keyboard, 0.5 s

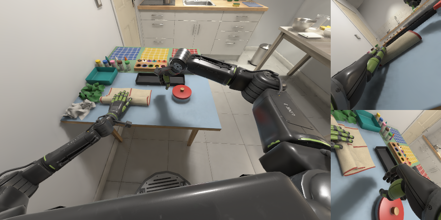R -3 421 506, 1 100 0, -53 1 85, 28, tips 15 25 125, 21 69 125, 4 69 125, -13 68 122, -27 71 109. L -246 542 425, 4 85 53, -4 53 -84, 29, tips 56 -104 73, 27 -143 97, 5 -153 102, -18 -145 97, -40 -125 83. Base. Camera 518, 0 79 61, 100 0 0

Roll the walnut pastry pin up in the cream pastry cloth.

R> x1 L> f1 s13 l1 z2 thumb 1 1 1
